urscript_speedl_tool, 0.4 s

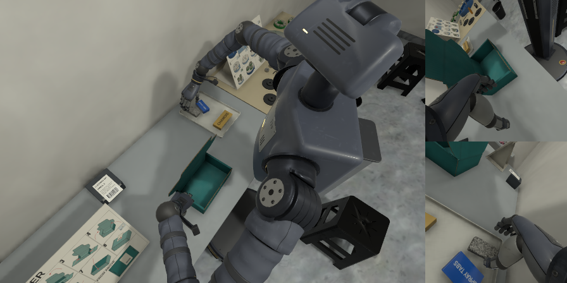R -54 999 853, 0 100 0, -61 0 -80, 70, tips 15 4 124, 21 89 125, 4 89 126, -13 89 121, -27 89 109. L -65 944 241, -19 98 -11, -52 -19 -83, 83, tips 15 2 124, 21 -95 125, 4 -96 125, -13 -96 121, -27 -93 108. Base. Camera 1077, 5 85 52, 100 -6 0

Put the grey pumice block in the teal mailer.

speedl(in_tool([-0.002, -0.022, 0.114, 0.00, 0.00, -0.09]), a=5) # right
rq_move(109) # right
set_thumb([0.000, 0.016, 0.000]) # right
set_index([0.000, -0.017, 0.000]) # right
set_middle([0.000, -0.017, 0.000]) # right
set_ring([0.000, -0.018, 0.000]) # right
set_little([0.001, -0.007, 0.001]) # right
speedl(in_tool([0.000, 0.000, 0.000, 0.00, 0.00, 0.00]), a=5) # left
rq_move(35) # left
set_thumb([0.000, 0.000, 0.000]) # left
set_index([0.000, 0.000, 0.000]) # left
set_middle([0.000, 0.000, 0.000]) # left
set_ring([0.000, 0.000, 0.000]) # left
set_little([0.000, 0.000, 0.000]) # left
set_base([0.000, 0.000, 0.000])
